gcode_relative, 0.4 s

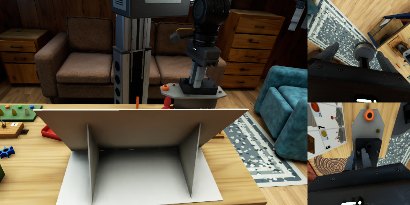R 543 -186 213, 0 0 -100, -95 31 0, 17. L 608 281 368, 0 0 -100, 0 -100 0, 110. Base. Camera 899 -651 484, -64 55 -54, 60 79 8

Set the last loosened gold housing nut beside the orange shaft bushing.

T1 G91 G1 X-0.3 Y0.6 Z0.3 A0.0 B0.1 C-43.0 S0.3
